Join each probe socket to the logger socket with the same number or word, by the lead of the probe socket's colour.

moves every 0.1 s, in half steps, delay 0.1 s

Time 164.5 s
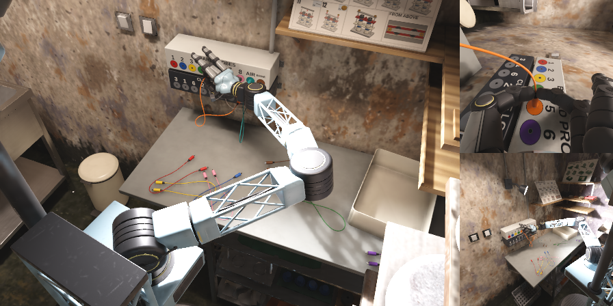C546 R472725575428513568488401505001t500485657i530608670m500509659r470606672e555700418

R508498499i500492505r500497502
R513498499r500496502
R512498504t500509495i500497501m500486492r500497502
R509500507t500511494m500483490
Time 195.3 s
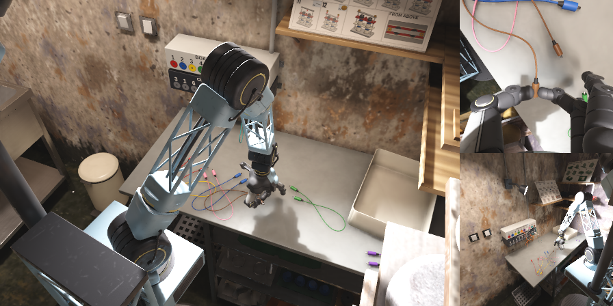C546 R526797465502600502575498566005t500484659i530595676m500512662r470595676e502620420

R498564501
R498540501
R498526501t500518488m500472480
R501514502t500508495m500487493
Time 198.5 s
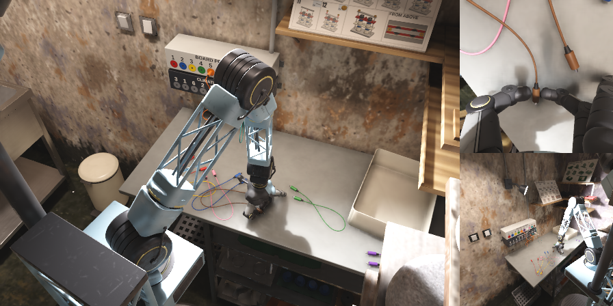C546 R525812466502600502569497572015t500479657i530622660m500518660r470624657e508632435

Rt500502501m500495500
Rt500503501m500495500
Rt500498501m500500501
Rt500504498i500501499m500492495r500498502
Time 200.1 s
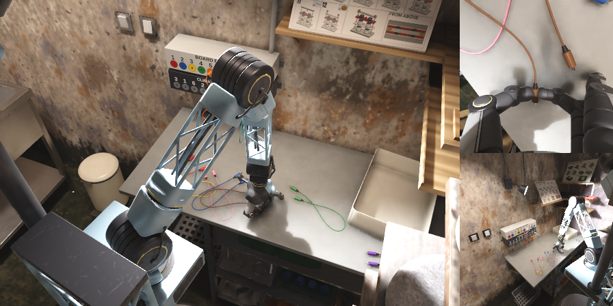C546 R525810466503600503569496572005t500483656i530605672m500511659r470606671e507630434

R482442514487476505500r500491504e496474457
R457442527475454512500e504486471
R445440541466440513500
R438438544464434512500r500498501
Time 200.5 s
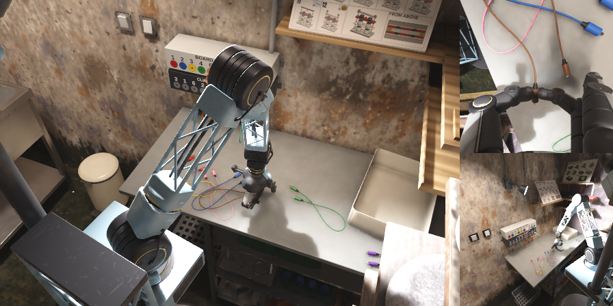C546 R519798470498600491551508585005t500483656i530602674m500511659r470596675e505625427

R436436544462432508500
R435434547461430504500
R433434550461430500500
R432430552462432496500
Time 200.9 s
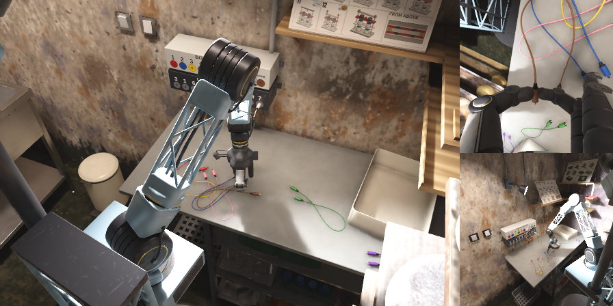C546 R507784478505594466505534594005t500483656i530602674m500511659r470595676e499624434

R433426554462432491500e439506563
R433424560463430487500
R435422564466430483500
R434420569468430478500
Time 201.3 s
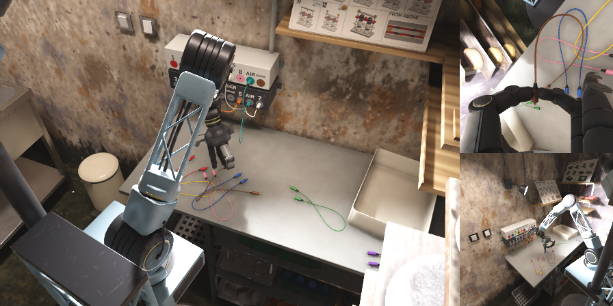C546 R494769489531582452465557574005t500483656i530602674m500511659r470595676e486625446

R435420577471430475500
R439426586473432470500
R445446596475436465500e424530564
R453468606478440459500
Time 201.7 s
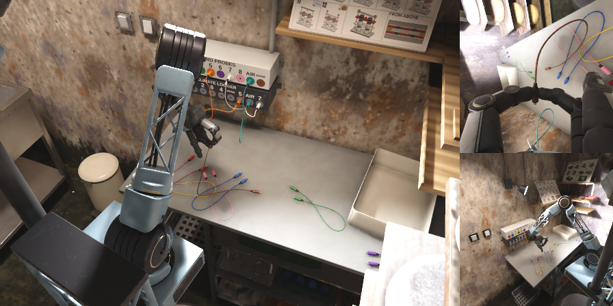C546 R483752506567564462449577539005t500483656i530602674m500511659r470595676e469625456

R471490619483452462500
R492502628490466468500
R519510632496478480500e477574569
R542512630498488490500e499572558
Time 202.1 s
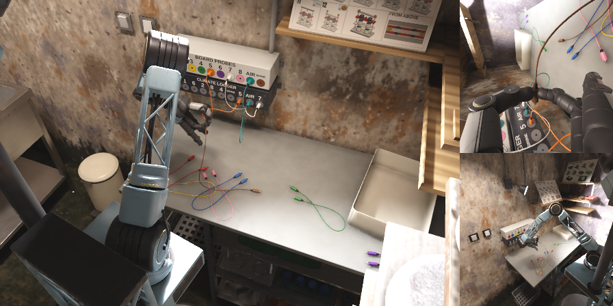C546 R479750531588542479461590517005t500483656i530602674m500511659r470595676e456637471

R549510614e507564546
R542508595
R530504572
R524502551t500517490m500472480
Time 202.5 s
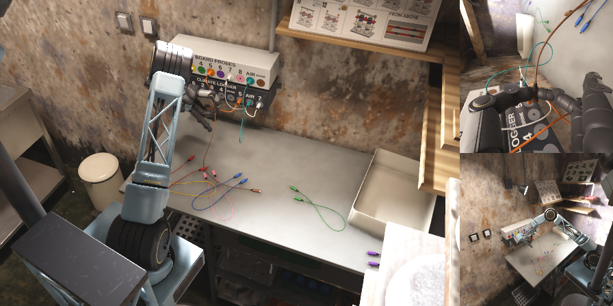C546 R487751554589540480462591515005t500483656i530602674m500511659r470595676e457650481

R514502531
R506502515502498499500
hold
hold
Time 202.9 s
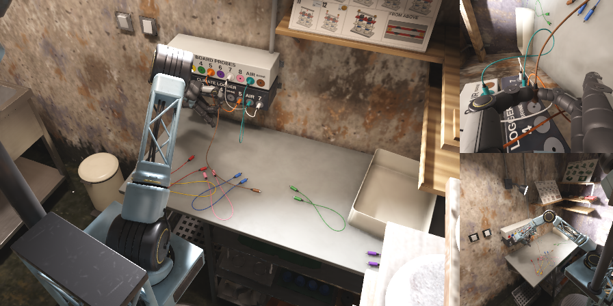C546 R490752559590540481462591515005t500484656i530602674m500511659r470595676e456654484

hold
hold
hold
hold
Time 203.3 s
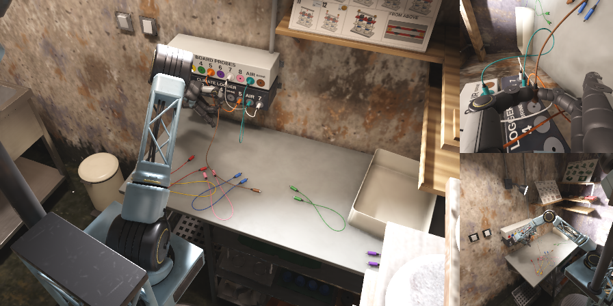C546 R490752559590540481462591515005t500484656i530602674m500511659r470595676e456654484

hold
R510502505
R521504509
R530508516
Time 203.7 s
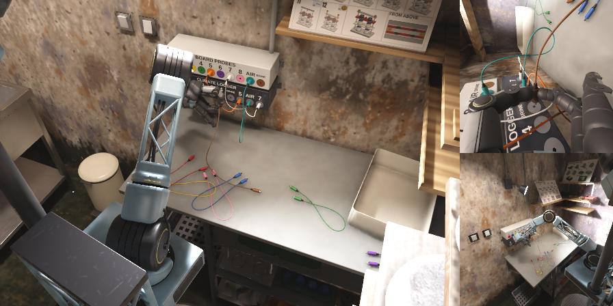C546 R491752560590540481462591515005t500484656i530602674m500511659r470595676e457654484

R530508521
R522506519
R517502515e511512506
R511500511
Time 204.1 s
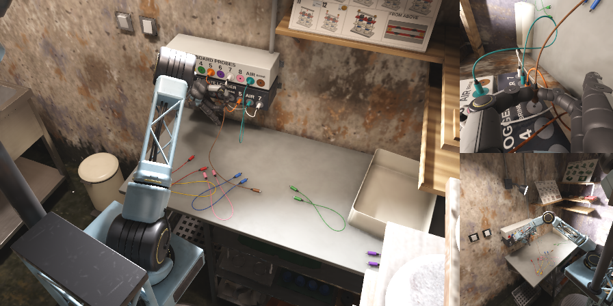C546 R496753564590540481462591515005t500484656i530602674m500511659r470595676e458658486

R508502510
R507502508
R508502505
R510500505
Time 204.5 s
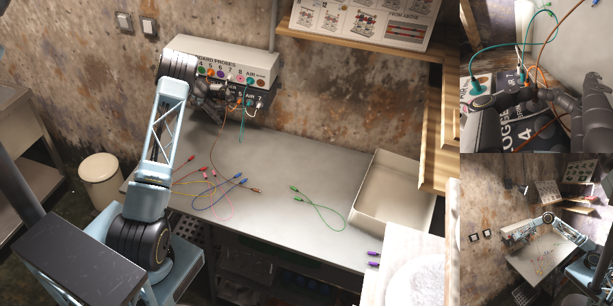C546 R498754566590540481462591515005t500484656i530602674m500511659r470595676e459659487

R508502505
R507500506
R505500507
R504498509500498500500
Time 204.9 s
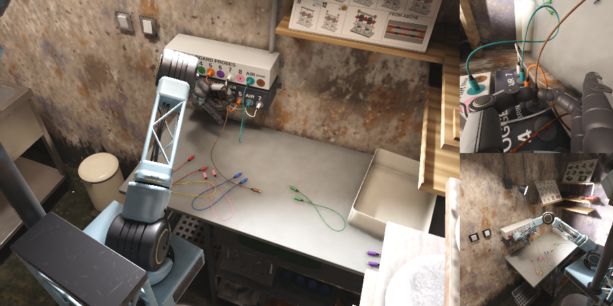C546 R499754567590540482462591515005t500484656i530602674m500511659r470595676e460660487

R500498511502498499500
R498496511504498499500
R495496515504498499500
R497496514
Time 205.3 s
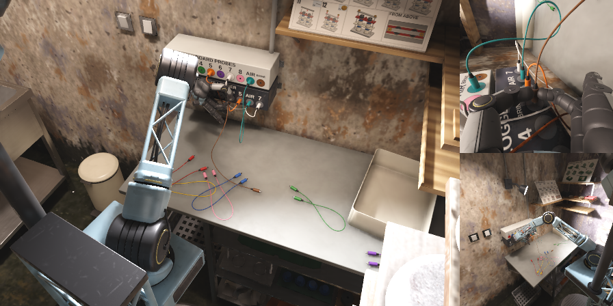C546 R499754567591539485463592514005t500483656i530602674m500511659r470595676e459659486

hold
R499498513
hold
hold
R500498506501500502500
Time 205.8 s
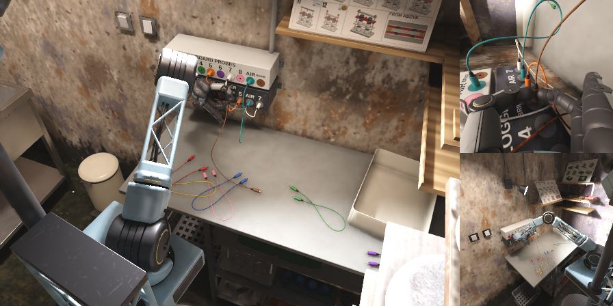C546 R499754568591539486463592514005t500483656i530602674m500511659r470594676e459659486

R500500500500500500500m500472481
R500500500t500512494i500509494m500480487r500506497
Rt500502499i500517488m500496496r500518490
Rt500495501i500523482m500508500r500522487
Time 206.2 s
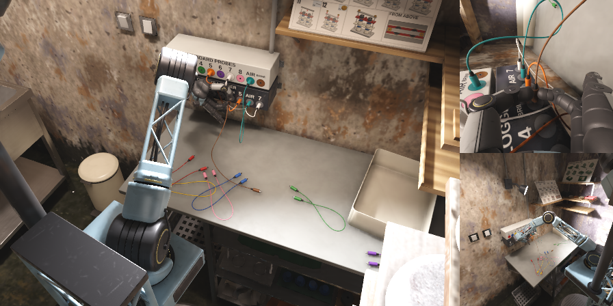C546 R499754568591539487463592513005t500483656i530602674m500511659r470595676e459658486

Rt500494501i500520485m500510500r500523485
Rt500493502i500512490m500509501r500517487
Rt500494501i500508493r500513489
Ri500503497m500501501r500510491
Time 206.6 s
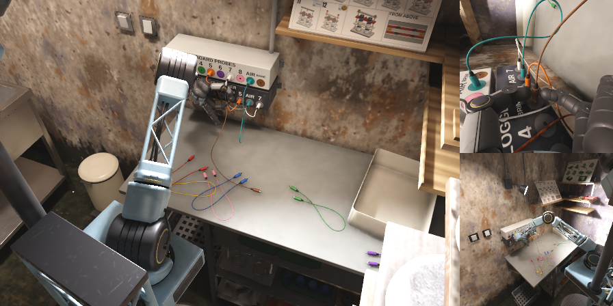C546 R499754568591539487463592514018t500479657i530622659m500520660r470620661e459658486

Ri500501499r500507493
Rm500499500r500504496
Rt500499501r500501499
Rt500500501r500496504
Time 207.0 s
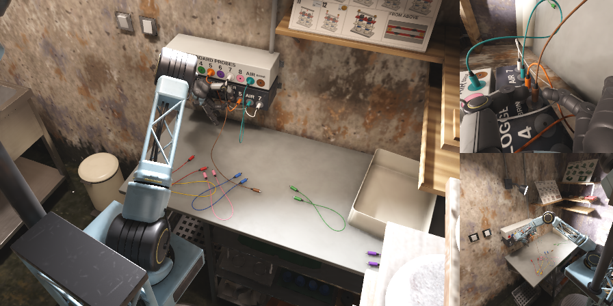C546 R499754568591539487463592514023t500475658i530625657m500521660r470630652e459658486

Rt500501501r500495505
R501500497500498500500r500495505
R500500494502496499500t500502500r500497503
R500500489504492499500
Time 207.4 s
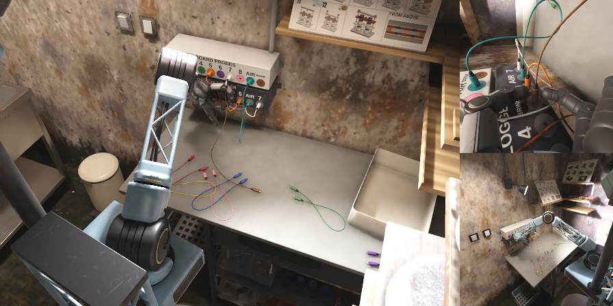C546 R499754568591539487463592513022t500475659i530625657m500521660r470626655e459658486

R499500486506488498500
R498500484507488497500t500501499
R497500486506490498500
R498500490504492499500
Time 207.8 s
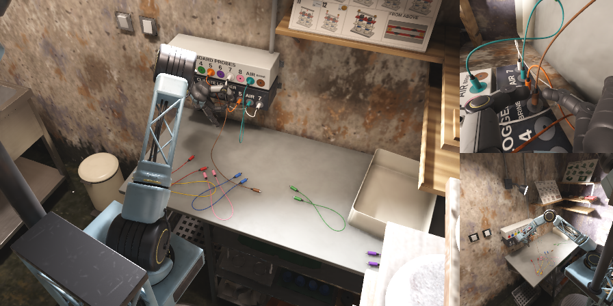C546 R499754565593538495463592514021t500477658i530625657m500521660r470625657e459653483

R500500494503494501500
hold
hold
Rt500501500m500498500
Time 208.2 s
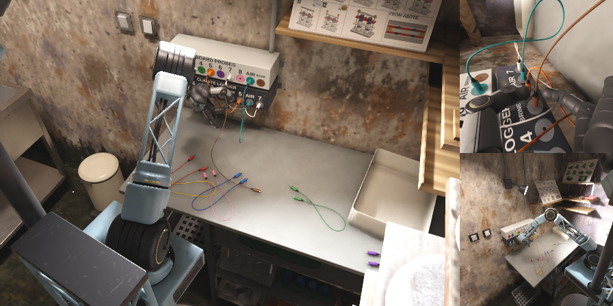C546 R499754564593537500463592515020t500477658i530625657m500521660r470625657e459650481

Rt500505500m500495500
Rm500495500
Rm500495500
Rt500504500m500495500
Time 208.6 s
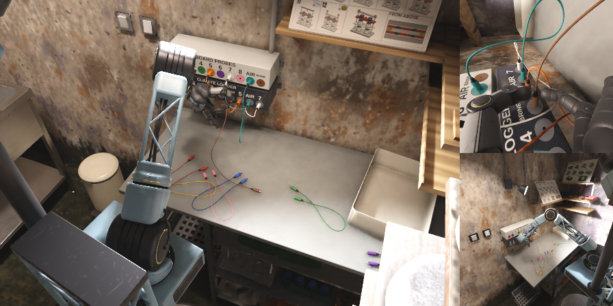C546 R499754564593538500463592515014t500480658i530625657m500517660r470625657e459650481

Rt500503500m500495500
Rt500503500m500495500
Rt500504500m500495500
Rt500500499m500499499
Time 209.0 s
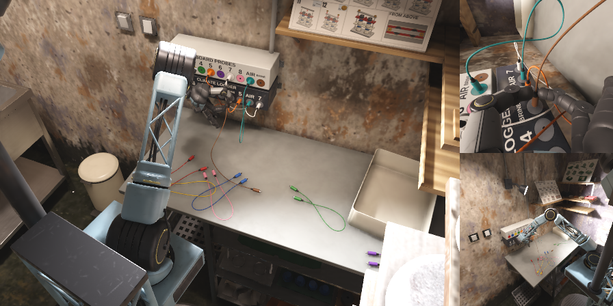C546 R499754564593538500463592515006t500483658i530625657m500512661r470625657e459650481

Rt500506496i500497503m500489494r500497503
Rt500512492i500493506m500480487r500493506
Rt500517489m500473481r500493506
Rt500515491i500492506m500477484r500492506
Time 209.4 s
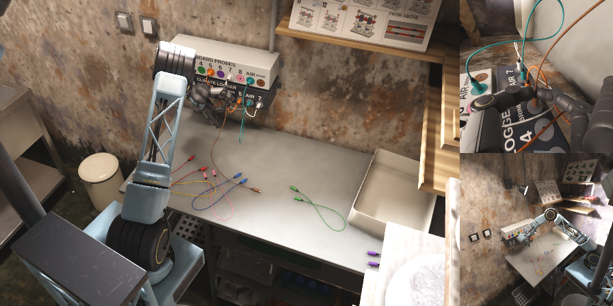C546 R499754564593538500463592515002t500485657i530623659m500510660r470623659e459650481

Rt500511494i500492506m500482489r500492506
Rt500508496i500492506m500487493r500492506
Ri500492505r500492505
Ri500492505m500486492r500492505
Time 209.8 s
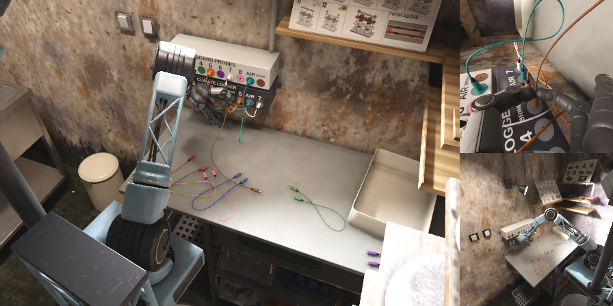C546 R499754564593538500463592515001t500485657i530613666m500509660r470613666e459650481

R500500500i500492505r500492505
R497498503i500492505r500492505
R492498507i500492504r500493504e501508504
R495498508t500510495i500495502m500484491
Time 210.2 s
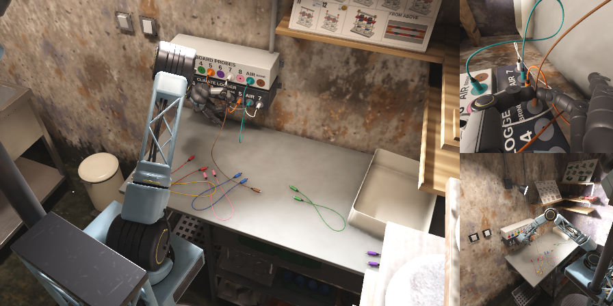C546 R498754564593538500463592515001t500485657i530604672m500509660r470604672e459651481

R502498510t500511494i500497501m500482489
R504498511t500513492i500496501m500479486r500498501
R505500513t500515491m500476484
R507502517t500517490i500497501m500474482
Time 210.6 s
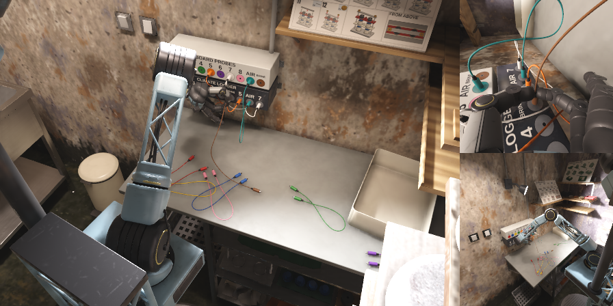C546 R497753565593538500463592515001t500485657i530597675m500509660r470599675e459651482

R507502519t500518489m500472480
R509502518r500499500
R507500517
R506500521r500499500
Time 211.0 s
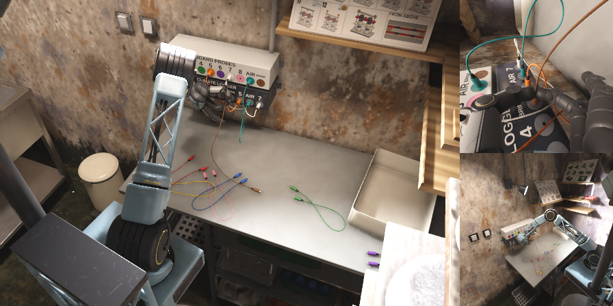C546 R498754566593538500463592515000t500486657i530595676m500509659r470598675e459652482

R507500523r500497501
R508500525
hold
hold
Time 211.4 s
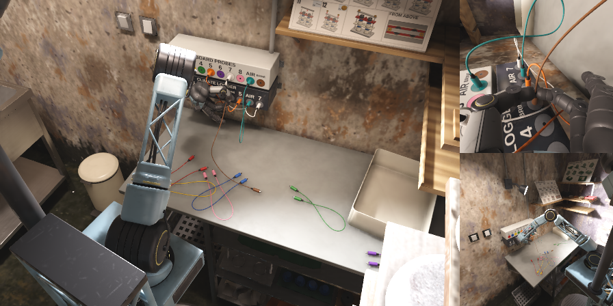C546 R498754566593537500463592515000t500486657i530595676m500509659r470595676e459653482

R504500511
R501500502
R502500499t500511493i500508497m500481487r500508496
Rt500499499i500516491m500498496r500517491
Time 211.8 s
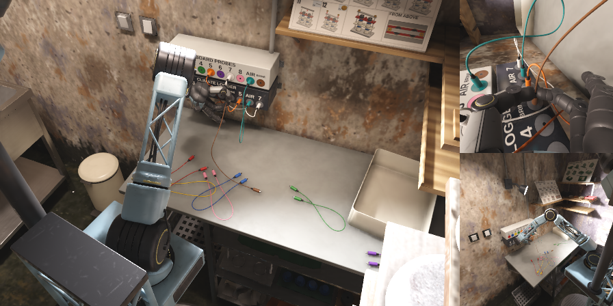C546 R498754566593537501463592515000t500486657i530595676m500509659r470595676e459651482

R501500502t500490501i500522487m500512500r500523487
Rt500489501i500520486m500514501r500520487
Rt500489502i500514490m500515502r500514489
Rt500494501i500510492m500507501r500509492
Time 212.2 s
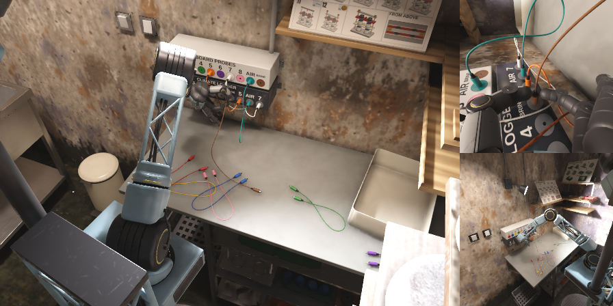C546 R498754566593538500463592515018t500478658i530617663m500519659r470618663e459651482

Rt500498500m500501500
hold
Rt500501500i500501499r500501499
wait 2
R484496491
